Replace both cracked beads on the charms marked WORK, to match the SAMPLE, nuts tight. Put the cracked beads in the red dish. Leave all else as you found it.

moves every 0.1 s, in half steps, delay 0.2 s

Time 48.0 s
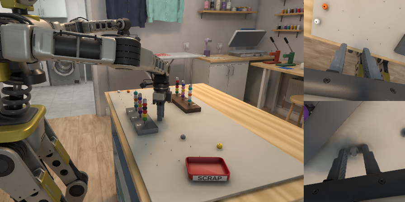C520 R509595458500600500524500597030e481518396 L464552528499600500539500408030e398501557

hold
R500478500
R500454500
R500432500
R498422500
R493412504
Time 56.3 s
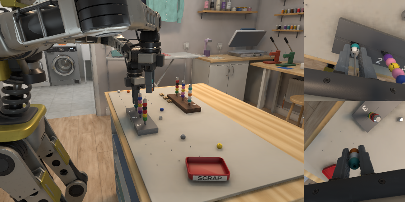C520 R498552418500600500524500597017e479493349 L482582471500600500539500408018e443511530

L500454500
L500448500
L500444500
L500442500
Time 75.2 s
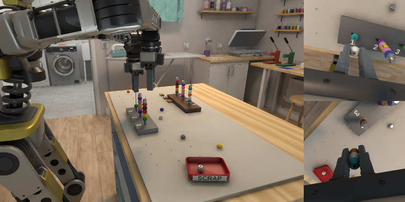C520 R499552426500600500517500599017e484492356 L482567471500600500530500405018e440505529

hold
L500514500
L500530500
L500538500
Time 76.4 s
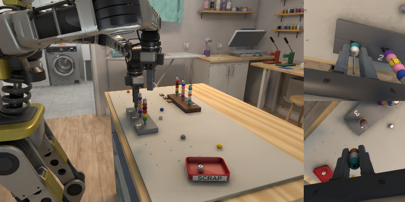C520 R499552426500600500517500599017e484492356 L482582471499600500530501405031e440512528

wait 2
L500476500
L500450500
L500434500
R499500502 L500432500
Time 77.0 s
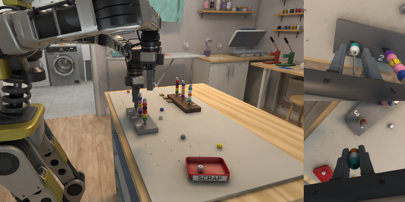C520 R499552426500600500517500599017e484492356 L482580471499600500530501405031e440512528

R493502520 L499430502
R484506543 L497430511500498500500
R476508568 L488444542
R469510584 L477462576500496500500e448476556
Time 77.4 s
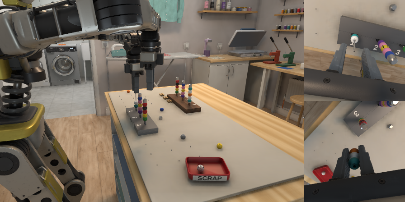C520 R498552428500600500517500599017e484492357 L481566471500600500530500405031e440505529

R465512591 L470478594498496500500e432484566
R463512594 L469486600500496500500
R465512593 L469490600500496502500
R467512591 L469490600500496502500
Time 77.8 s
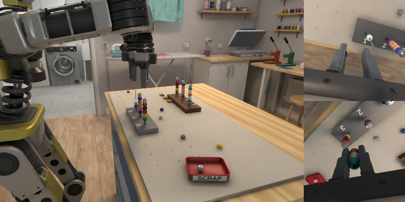C520 R492554444500600499517501599017e487493373 L477557485500600500532500405031e430500539

R468516586 L469490600500496500500
R471520575 L469488600500496500500
R481526548 L471488598500496502500
R491530523 L473490589502496501500
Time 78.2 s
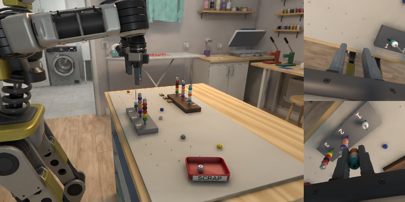C520 R484557464500600499517501599017e486495392 L471554506500600500535500406031e413500550

R498522507 L478492569502496500500
L485494547
L492498525
L498500509
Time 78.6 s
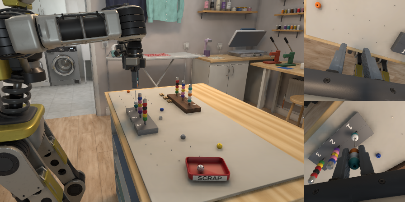C520 R482563471500600500517500599017e485498399 L465552525500600500538500407031e400501556

hold
hold
R500500500
R500504500
R500510500
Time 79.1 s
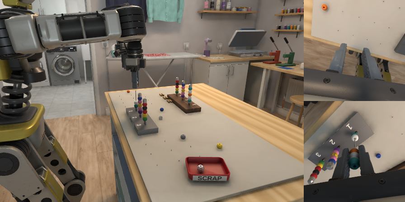C520 R482563471500600500517500599017e485498399 L464552528500600500538500408031e397501556

R500512500
R500512500
R500512502
R500512502e499496502
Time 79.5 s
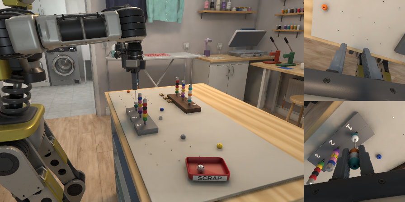C520 R482565470500600500517500599017e485499399 L464552528500600500538500408031e397501556

R500512500e500498502 Le501492498
R500510500
R500510500
R500506500
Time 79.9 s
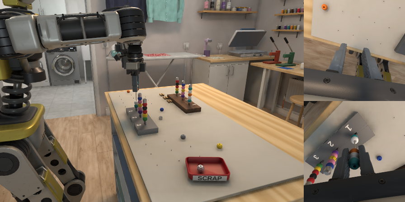C520 R482567471500600500517500599017e485499400 L464552528500600500538500408031e397501556

hold
hold
hold
R500516500
R500532500
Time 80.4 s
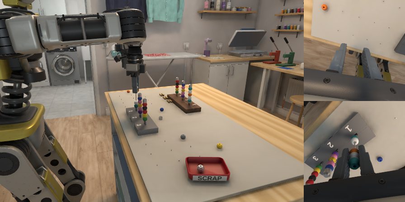C520 R482568471500600500517500599017e485500400 L464552528500600500538500408031e397500556

R500540500
R500536500
R500530500
R500522500500500500513
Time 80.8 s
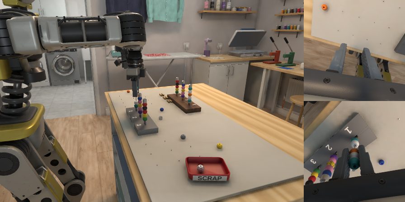C520 R482574471500600500517500599017e485503400 L464552528500600500538500408031e397500556

R500512500
hold
hold
hold
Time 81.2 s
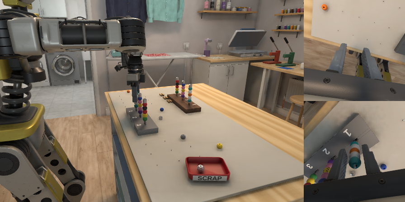C520 R482579471500600500517500599030e485506401 L464552528500600500538500408031e397500556

hold
R500474500
R500450500
R500434500
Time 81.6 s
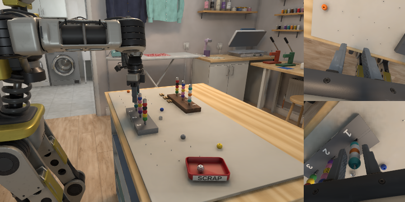C520 R482578471500600499517501599030e485506401 L464552528500600500538500408031e397500556

R503432497500502500500
R522442490500506500500
R545462481500512500500
R570494468500516500500
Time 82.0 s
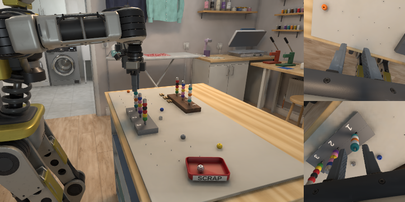C520 R482564470500600500518500598030e485499399 L464552528500600500538500408031e397500556

R585522460500516500500
R587548460500516500500
R578562464500516500500
R557578473500516500500
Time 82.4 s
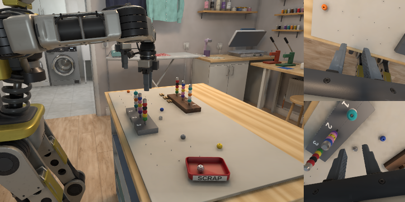C520 R498565463500600500529500596030e486499394 L464552528500600500538500408031e397500556

R537584483500516500500
R518572491500512498500
R507550496500508498500
R500526500
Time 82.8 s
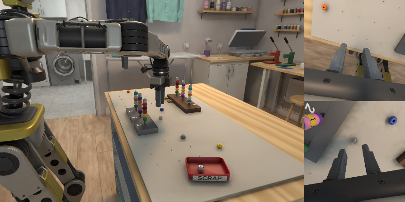C520 R509581458499600500540501592030e487508392 L464552528500600500538500408031e397500556

hold
hold
hold
R500514500
R498530500
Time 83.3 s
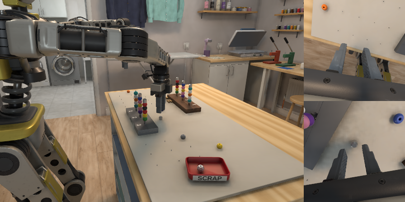C520 R509586458500600500542500591030e486512392 L464552528500600500538500408031e397500556

R498536500
R498532500
R500526500
R500522500
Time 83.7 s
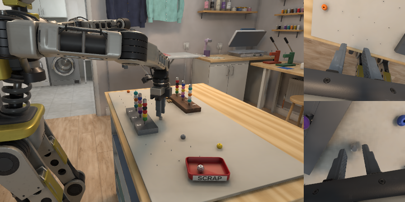C520 R509591458500600500542500591030e486514393 L464552528500600500538500408031e397500556

hold
R500504500
hold
R500500500500502500470
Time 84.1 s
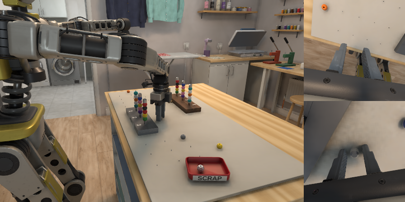C520 R509596458500600500542500591030e485517394 L464552528500600500538500408031e397500556

hold
hold
hold
hold
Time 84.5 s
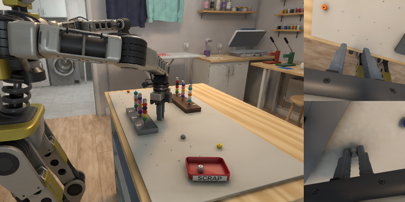C520 R509596458500600500543500590015e485517394 L464552528500600500538500408031e397500556

hold
R500474500
R500448500500494500500
R496430501500464500500
R487428505500432500500
R474428513500414500500
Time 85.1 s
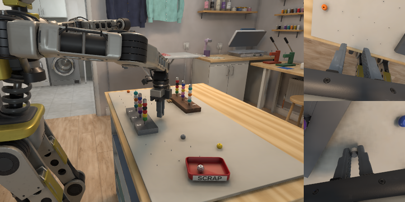C520 R509590458500600500541500591014e486514393 L464552528500600500538500408031e397500556

R461432518500410500500
R448438523500408500500e498460509 Le502500500
R437444530498406500500
R432448533498406500500
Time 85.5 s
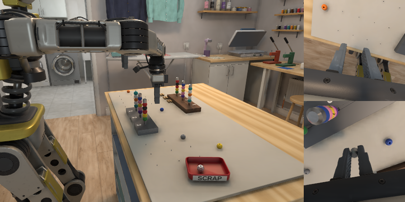C520 R504575460501600500485500599014e487506391 L464552528500600500538500408031e397500556

R430450534500406502500
R437460528500410502500
R447474526500416500500
R467498516500432500500
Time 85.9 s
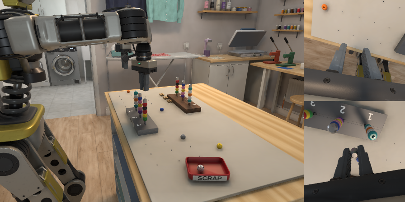C520 R490563467500600500425500566014e486499395 L464552528500600500538500408031e397500556

R485514508500454500500
R496516501500476500500
hold
hold
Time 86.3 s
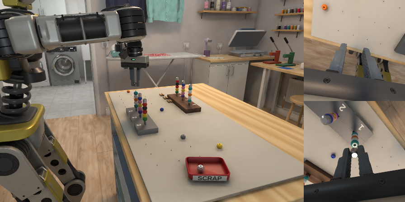C520 R482562471500600500402500522014e485499399 L464552528500600500538500408031e397500556

hold
R502502500
R502506500
R500510500
R500512500
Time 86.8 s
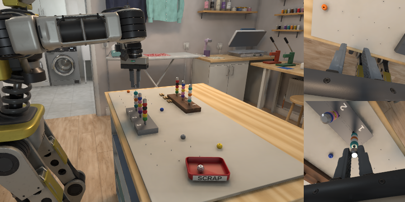C520 R482563471500600500402500518014e485500399 L464552528500600500538500408031e397500556

R500512500
R500512500
R500512500
R500510500
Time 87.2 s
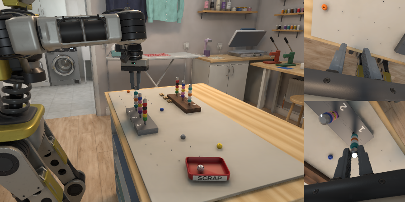C520 R482565471500600500402500518014e485501399 L464552528500600500538500408031e397500556

hold
hold
hold
R500502500500550500500
R500502500500598500500
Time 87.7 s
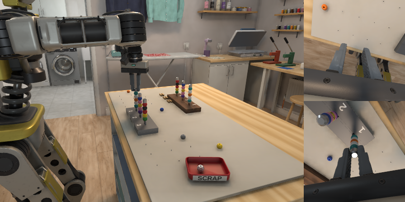C520 R482567471500600500402500518014e485502399 L464552528500600500538500408031e397500556

R500502500500618500500
R502502500500620500500e499492504
R502500500500622500500
R502500500500622500500
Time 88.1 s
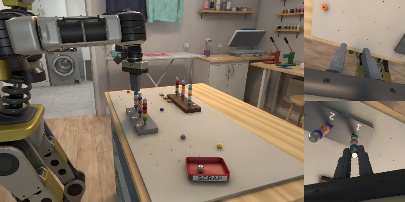C520 R482567471500600500427500568015e485502399 L464552528500600500538500408031e397500556

R500500500500620500500
R500500500500620498500
R500500500500620498500e498488507
R502500500500622500500
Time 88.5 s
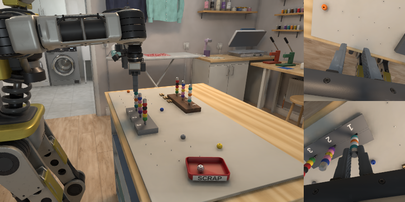C520 R482567471499600500508500600015e485500399 L464552528500600500538500408031e397500556

R502500500500622500500
R502500500500620500500
R500500500500620498500
R500500500500622498500
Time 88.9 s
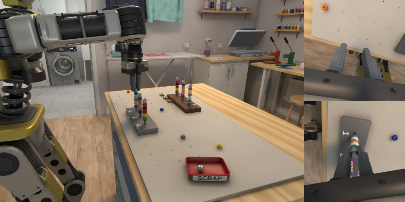C520 R482567471500600500583500556015e485498400 L464552528500600500538500408031e397500556

R500500500500622500500e497484505
R502500500500620500500
R502500500500620498500
R500500500500620498500
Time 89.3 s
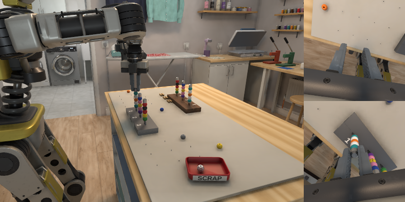C520 R482567471500600500596500471014e484496400 L464552528500600500538500408031e397500556

R500500500500622500500
R502500500500622500500
R502500500500620500500
R500500500498620499500
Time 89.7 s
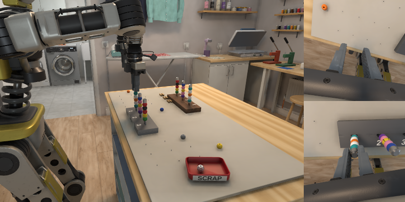C520 R482567471500600500538500407014e484494401 L464552528500600500538500408031e397500556

R500500500498620499500e493480506
R500500500500620500500
R500500500500620500500
R500500500500614500510
